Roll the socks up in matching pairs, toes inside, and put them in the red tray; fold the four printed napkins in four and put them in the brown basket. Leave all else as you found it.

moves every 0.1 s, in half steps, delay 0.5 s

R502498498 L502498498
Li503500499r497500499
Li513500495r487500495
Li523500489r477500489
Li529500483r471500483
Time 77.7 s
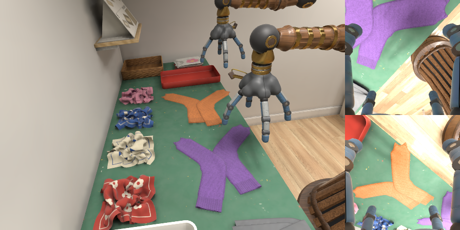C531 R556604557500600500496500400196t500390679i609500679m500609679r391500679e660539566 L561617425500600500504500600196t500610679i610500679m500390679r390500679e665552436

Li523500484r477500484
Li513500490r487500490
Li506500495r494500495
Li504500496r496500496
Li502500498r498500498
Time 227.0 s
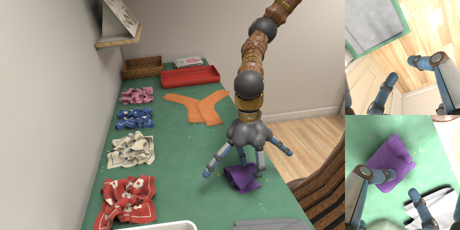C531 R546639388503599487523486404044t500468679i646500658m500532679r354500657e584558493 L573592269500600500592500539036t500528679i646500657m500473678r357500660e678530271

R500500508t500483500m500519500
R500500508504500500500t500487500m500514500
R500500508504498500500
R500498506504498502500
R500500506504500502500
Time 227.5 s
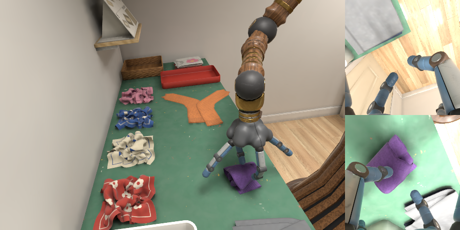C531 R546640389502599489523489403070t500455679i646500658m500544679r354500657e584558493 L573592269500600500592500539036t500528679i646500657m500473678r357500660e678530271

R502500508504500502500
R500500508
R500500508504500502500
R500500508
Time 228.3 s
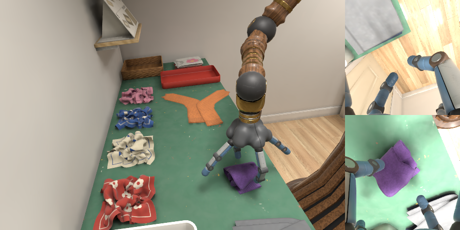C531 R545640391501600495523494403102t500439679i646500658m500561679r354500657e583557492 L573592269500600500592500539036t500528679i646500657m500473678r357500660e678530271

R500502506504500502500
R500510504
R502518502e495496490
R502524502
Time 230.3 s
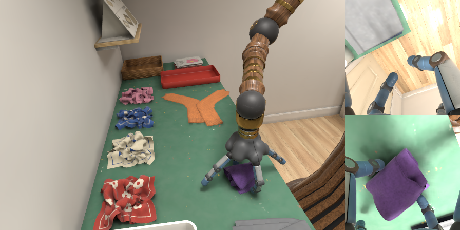C531 R545654394500600500524500403102t500439679i646500658m500561679r354500657e584558487 L573592269500600500592500539036t500528679i646500657m500473678r357500660e678530271

Rt500508500m500491500
Rt500512500m500488500
Rt500512500m500488500
R502498502t500512500m500487500
Rt500512500m500487500
Rt500512500m500487500
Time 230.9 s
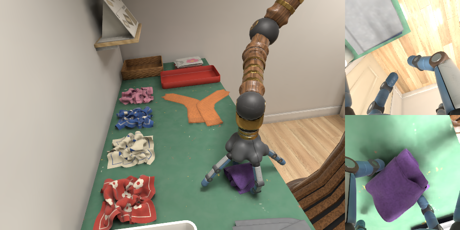C531 R545655394500600500524500403099t500441679i646500658m500559679r354500657e584558487 L573592269500600500592500539036t500528679i646500657m500473678r357500660e678530271

Rt500513500m500487500
Rm500491499
Rt500512495i497500503m500482492r501500502
Rt500523488i493500506m500467482r504500504
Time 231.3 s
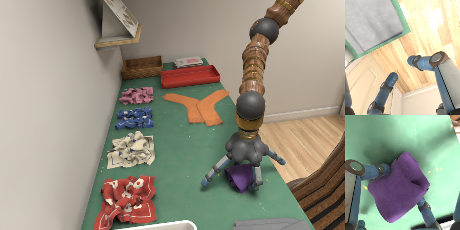C531 R545655394500600500524500403069t500456679i646500658m500544679r354500657e584558487 L573592269500600500592500539036t500528679i646500657m500473678r357500660e678530271

Rt500528483m500460474r508500506
Rt500520488i492500506m500472482r508500506
Rt500515491i492500506m500479486r508500506
Rt500513493i492500506m500481489r508500506
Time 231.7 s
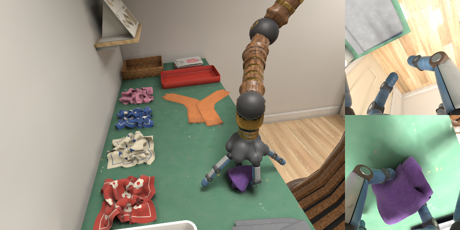C531 R545655394500600500524500403043t500469679i646500658m500532679r354500657e584558487 L573592269500600500592500539036t500528679i646500657m500473678r357500660e678530271

Rt500512494i492500505m500483490r508500505
Rt500510495i492500505m500486493r508500505
Rt500507497i492500505m500492497r508500505
Rt500504499i492500505m500497500r508500505
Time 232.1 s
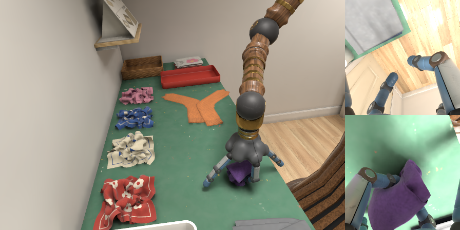C531 R545655394500600500524500403011t500483672i637500665m500513670r362500664e584558487 L573592269500600500592500539036t500528679i646500657m500473678r357500660e678530271

Rt500502500i493500504m500500501r509500505
Rt500500501i496500502m500502502r509500504
Rt500499501i499500500m500503502r505500502
Rt500499501i502500498m500503502r498500499
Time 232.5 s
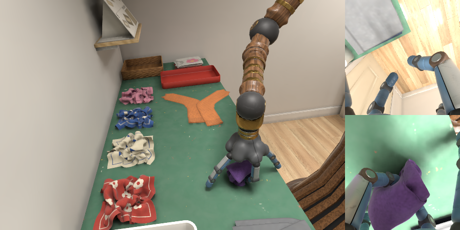C531 R545655394500600500524500403012t500481675i628500671m500513672r372500670e584558487 L573592269500600500592500539036t500528679i646500657m500473678r357500660e678530271

R502498502t500499501i506500496r491500496
Rt500499501i509500495m500502501r488500494
Rt500499501i511500494r488500493
Ri510500494r490500493
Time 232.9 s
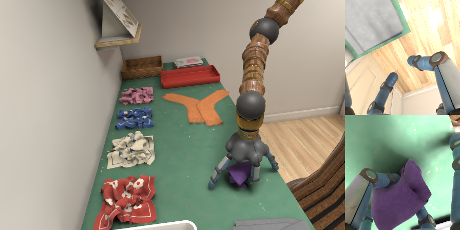C531 R545655394500600500524500403017t500480677i620500676m500517675r382500676e584558487 L573592269500600500592500539036t500528679i646500657m500473678r357500660e678530271

Ri508500494m500501501r491500494
Ri507500495r493500495
Ri506500496r494500496
Ri505500497r496500497
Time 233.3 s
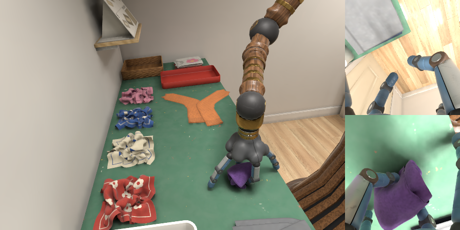C531 R545655394500600500524500403022t500478678i627500671m500520677r373500671e584558487 L573592269500600500592500539036t500528679i646500657m500473678r357500660e678530271

Ri502500498r497500497
Ri503500497r498500498
Rr498500498
Rr498500499
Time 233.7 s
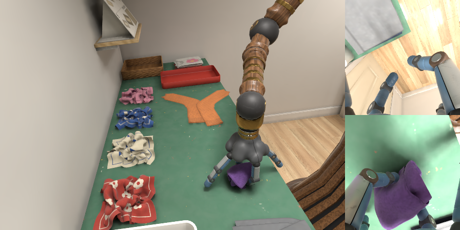C531 R545655394500600500524500403025t500478678i638500664m500522678r363500664e584558487 L573592269500600500592500539036t500528679i646500657m500473678r357500660e678530271

hold
hold
R502488502
R502478502
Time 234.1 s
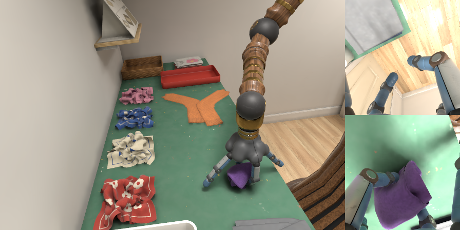C531 R545655394500600500524500403025t500478678i639500664m500522678r358500661e584558487 L573592269500600500592500539036t500528679i646500657m500473678r357500660e678530271

R500476504
R502476502
R502476502r500500499
R500476504
R499476510504500500500r499500499
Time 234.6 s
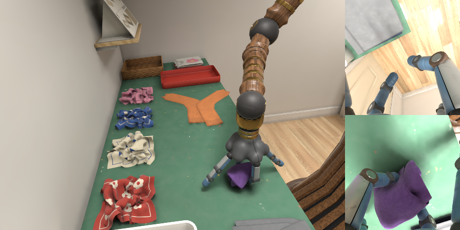C531 R545653393500600500524500403025t500477678i639500664m500522678r357500660e584558488 L573592269500600500592500539036t500528679i646500657m500473678r357500660e678530271

R497472518510502501500
R497472522512502503500e480484497
R497472522510502503500
R495472522510502501500
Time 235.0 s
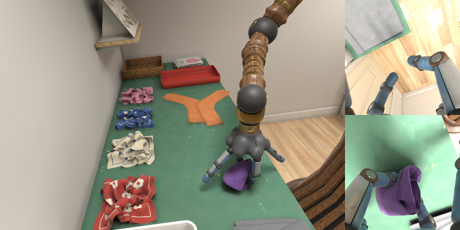C531 R545648394500600500524500403025t500478678i639500664m500522678r358500661e583557489 L573592269500600500592500539036t500528679i646500657m500473678r357500660e678530271

R495472524512502501500
R497472522512502501500t500497500i507500494m500504500r497500498
R497472522512502503500t500496500m500505500
R495472522512500503500i505500496
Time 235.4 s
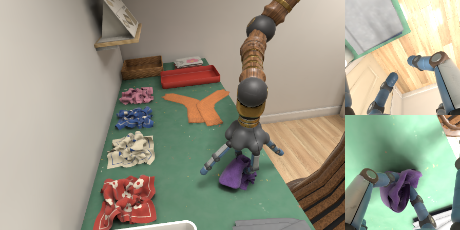C531 R544642397498600506523507403025t500478678i639500664m500522678r357500660e580555490 L573592269500600500592500539036t500528679i646500657m500473678r357500660e678530271

R497474520510500501500i503500497m500503501
R501484514i501500499
R500494506502502500500
hold
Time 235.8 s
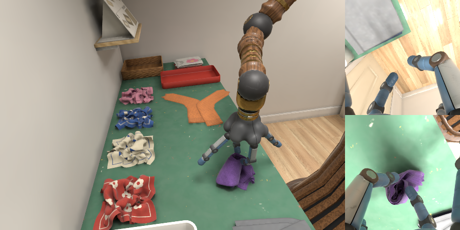C531 R543636402497599515521515403027t500476678i642500661m500523678r355500658e577552491 L573592270500600500592500539036t500528679i646500657m500473678r357500660e678530271

hold
hold
hold
hold
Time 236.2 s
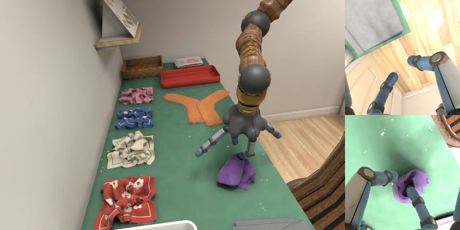C531 R542632406496598520521520404034t500474678i646500658m500527679r354500657e576551491 L573592269500600500592500539036t500528679i646500657m500473678r357500660e678530271

hold
hold
R508502502
R512506499498500500500
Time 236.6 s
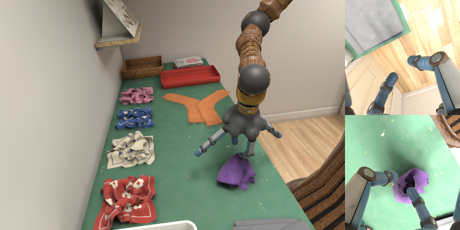C531 R542632406496598520520521404034t500474678i646500658m500527679r354500657e576551491 L573592270500600500592500539036t500528679i646500657m500473678r357500660e678530271

R514508499496500500500
R514508499496500500500
R516508499496500498500
R516506499496500498500
R514506499496500500500
R514508499496500500500
R514510499496500498500
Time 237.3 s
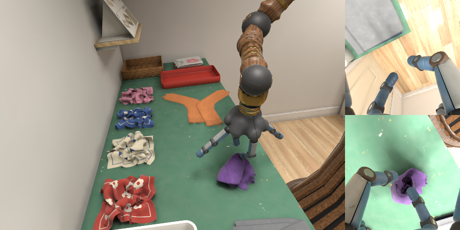C531 R544634405496598519520519404034t500474678i646500658m500527679r354500657e578553491 L573592269500600500592500539036t500528679i646500657m500473678r357500660e678530271

R514510499
R514512499496500500500
R514512497
R514510499496500500500e502502500
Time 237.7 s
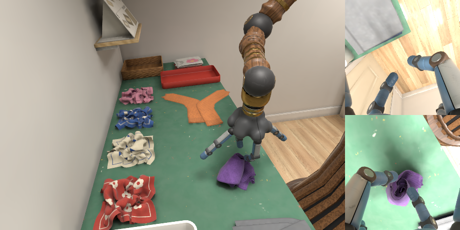C531 R547636404496599516520516403034t500474678i646500658m500527679r354500657e580554493 L573592269500600500592500539036t500528679i646500657m500473678r357500660e678530271

R514510499496500498500
R512510499496500498500
R514512499
R516510499496500500500
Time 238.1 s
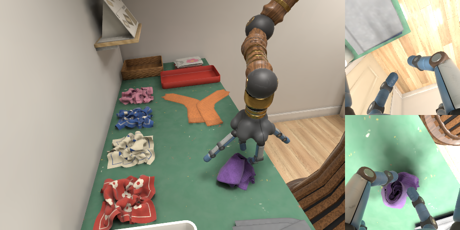C531 R550638403497599513520514403034t500474678i646500658m500527679r354500657e582556493 L573592269500600500592500539036t500528679i646500657m500473678r357500660e678530271

R516508497
R516508497496500500500
R518508497
R518508499496500498500
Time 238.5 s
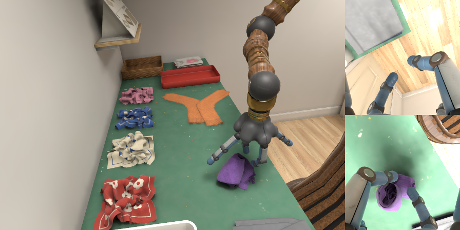C531 R552641403498599511520511403034t500474678i646500658m500527679r354500657e583557494 L573592269500600500592500539036t500528679i646500657m500473678r357500660e678530271

R516508499
R510504499
hold
hold
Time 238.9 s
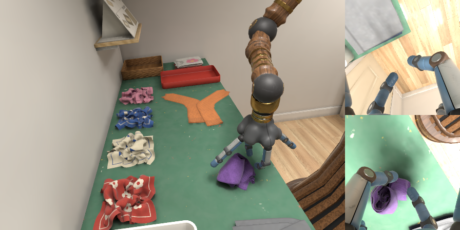C531 R555643402498600509520509403034t500474678i646500658m500527679r354500657e586559495 L573592269500600500592500539036t500528679i646500657m500473678r357500660e678530271

hold
R500496502498500500500t500494501m500505500
R498494502t500488501m500511500
R498492502498500500500t500484500m500516500
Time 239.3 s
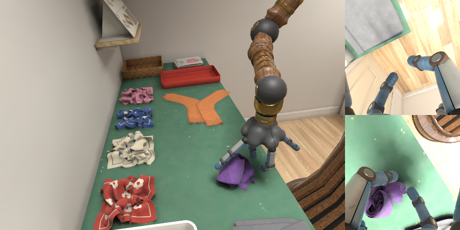C531 R558645401499600507521507402034t500474678i646500658m500527679r354500657e587560495 L573592270500600500592500539036t500528679i646500657m500473678r357500660e678530271

R498492502496500500500t500483500m500518500
R498492502t500485500m500517500
R498492502498500498500m500511500
R498492502498500498500
R498492502496500500500
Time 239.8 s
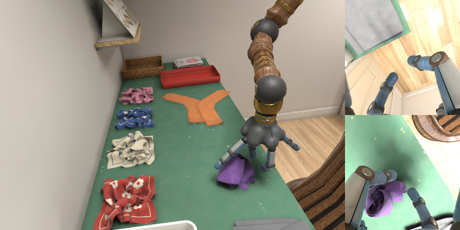C531 R557644401499600506520506402049t500465679i646500658m500534679r354500657e587560496 L573592270500600500592500539036t500528679i646500657m500473678r357500660e678530271

R500492502
R500492502498500500500
R498492502498500498500
R498492502496500498500
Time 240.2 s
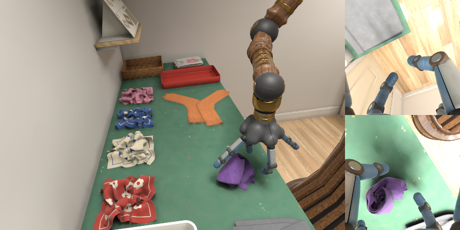C531 R557643401499600504520504402084t500448679i646500658m500552679r354500657e587560497 L573592270500600500592500539036t500528679i646500657m500473678r357500660e678530271

R498492502
R496494502498500500500
R488496503
R478500501
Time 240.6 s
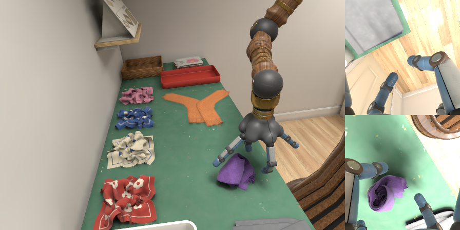C531 R556641401499600502520502402086t500448679i646500658m500553679r354500657e587560498 L573592270500600500592500539036t500528679i646500657m500473678r357500660e678530271

R472502502
R474502500
R474502500
R474502502
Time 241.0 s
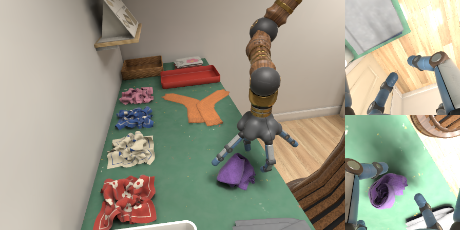C531 R555640400500600500521500402086t500448679i646500658m500553679r354500657e587559499 L573592270500600500592500539036t500528679i646500657m500473678r357500660e678530271

R474502502
R474502502
R472502502
R476502501
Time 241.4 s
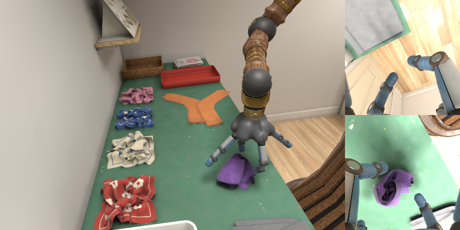C531 R549641400500600500521500402086t500448679i646500658m500553679r354500657e584558497 L573592269500600500592500539036t500528679i646500657m500473678r357500660e678530271

R486500501e486490493
hold
hold
hold
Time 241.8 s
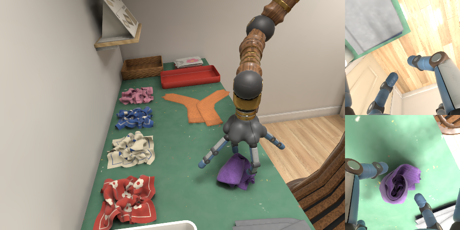C531 R542642400500600500521500402086t500448679i646500658m500553679r354500657e582556495 L573592269500600500592500539036t500528679i646500657m500473678r357500660e678530271

Rt500504500m500497500
Rt500506500m500495500
Rt500506500m500495500
Rt500506500m500495500
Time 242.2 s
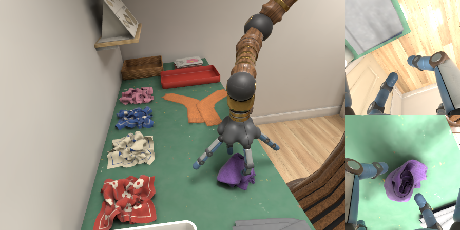C531 R539642400500600500521500402086t500448679i646500658m500553679r354500657e580555495 L573592269500600500592500539036t500528679i646500657m500473678r357500660e678530271

Rt500506500m500495500
Rt500506500m500495500
Rt500506500m500495500
Rt500506500m500495500
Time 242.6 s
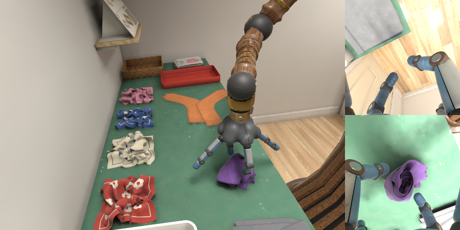C531 R540642400500600500521500402076t500453679i646500658m500549679r354500657e580555495 L573592269500600500592500539036t500528679i646500657m500473678r357500660e678530271

Rt500506500m500495500
Rt500506500m500495500
Rt500506500m500495500
Rt500506500m500495500
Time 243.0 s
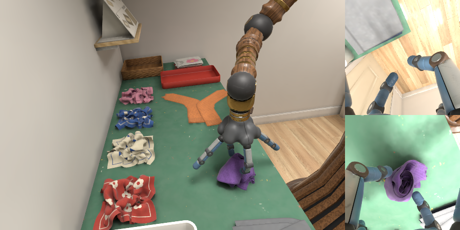C531 R540642400500600500521500402063t500460679i646500658m500543679r354500657e580555495 L573592269500600500592500539036t500528679i646500657m500473678r357500660e678530271

Rt500506500m500494500
Rt500506500m500494500
Rt500506500m500494500
Rt500506500m500494500
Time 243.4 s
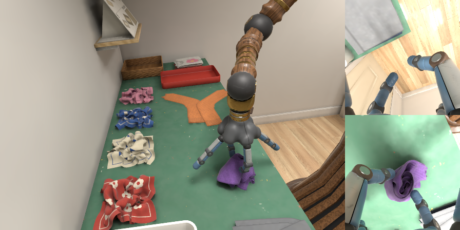C531 R540642400500600500521500402050t500468679i646500658m500537679r354500657e580555495 L573592269500600500592500539036t500528679i646500657m500473678r357500660e678530271

Rt500506499m500494499
Rt500506499m500494499
Rt500506500m500494500
Rt500505500m500495500
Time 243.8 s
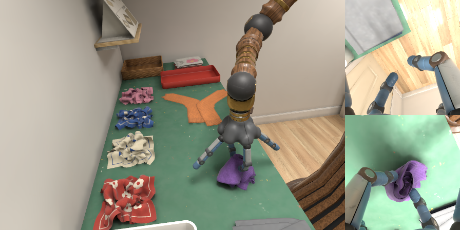C531 R540642400500600500521500402036t500476679i646500658m500531679r354500657e580555495 L573592269500600500592500539036t500528679i646500657m500473678r357500660e678530271

Rt500505500m500495500
Rt500506499m500494499
Rt500506499m500493499
Rt500506499m500493499
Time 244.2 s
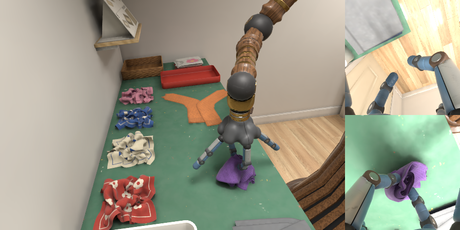C531 R540642400500600500521500402022t500483679i646500658m500524679r354500657e580555495 L573592269500600500592500539036t500528679i646500657m500473678r357500660e678530271

Rt500506499m500492499
Rt500503499m500495498
Rt500508496i498500502m500488494r502500502
Rt500514492i494500505m500480489r506500505
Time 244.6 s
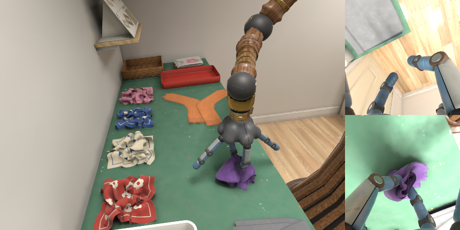C531 R540642400500600500521500402014t500488680i646500658m500521680r354500657e580555495 L573592269500600500592500539036t500528679i646500657m500473678r357500660e678530271

Rt500517490i493500506m500477487r508500507
Rt500516491i492500506r508500506
Ri492500506r508500506
Ri492500506r508500506
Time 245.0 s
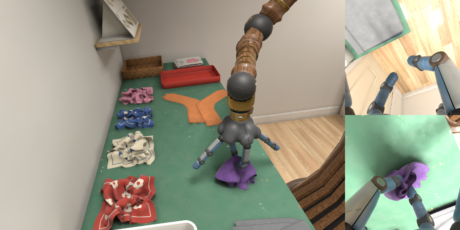C531 R540642400500600500521500402011t500489681i646500658m500519681r354500658e580555495 L573592269500600500592500539036t500528679i646500657m500473678r357500660e678530271

Ri492500505r508500505
Ri492500505r508500505
Ri492500505r507500504
Ri492500505r508500504
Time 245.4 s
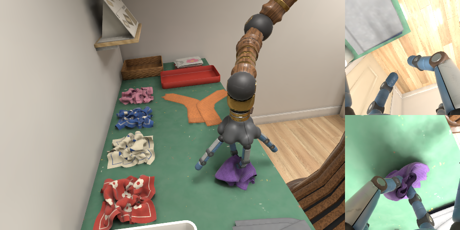C531 R540642400500600500521500402008t500490680i637500665m499518680r364500666e580555495 L573592269500600500592500539036t500528679i646500657m500473678r357500660e678530271

Ri492500504r507500504
Ri495500502r507500503
Ri497500501r506500503
Ri496500502
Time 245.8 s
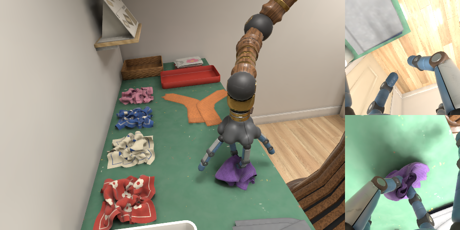C531 R540642400500600500521500402008t500490680i627500672m499518680r373500672e580555495 L573592269500600500592500539036t500528679i646500657m500473678r357500660e678530271

Rr503500501
Ri497500501
hold
hold
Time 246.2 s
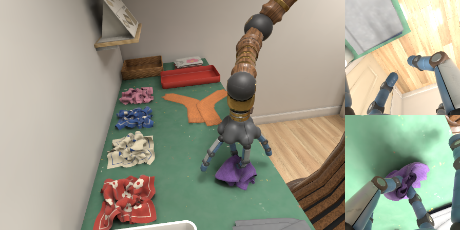C531 R540642400500600500521500402008t500490680i619500676m499518680r382500676e580555495 L573592269500600500592500539036t500528679i646500657m500473678r357500660e678530271

hold
hold
hold
hold
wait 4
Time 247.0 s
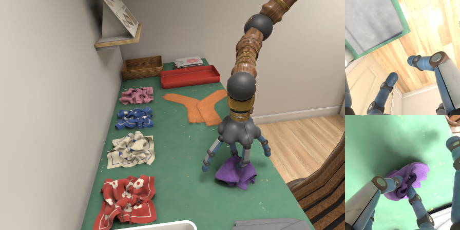C531 R540642400500600500521500402008t500490680i615500677m499518680r385500677e580555495 L573592269500600500592500539036t500528679i646500657m500473678r357500660e678530271

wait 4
R502490504
R502480504
R502476504
R502476504
R502478502
R502476506 L500498506
R501470524 L492502529500508500500
R501464544500504500500 L485506555500514500500e476502499
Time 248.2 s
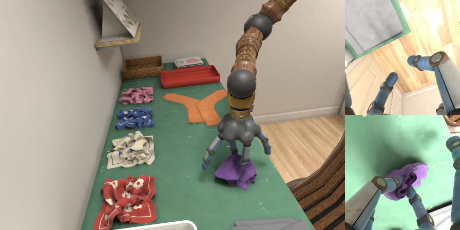C531 R540639400500600500520500402008t500490680i615500677m499518680r385500677e580554496 L573592269500600500592500539036t500528679i646500657m500473678r357500660e678530271

R501460554 L482508567500516500500
R503460554500504500500 L482508567500518500500
R503460554500506498500 L482510565500518500500
R503460552 L480510563500516500500
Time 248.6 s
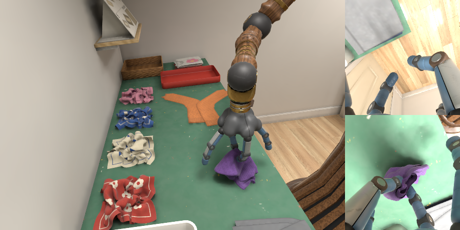C531 R540633402500600500520500402008t500490680i615500677m499518680r385500677e580554499 L572593272500600500593500537036t500528679i646500657m500473678r357500660e677530271

R501460552502504500500e500490538 L482510563500516500500
R501462548502504500500e498488536 L483508559500516500500
R502476530 L490502539
R503492512
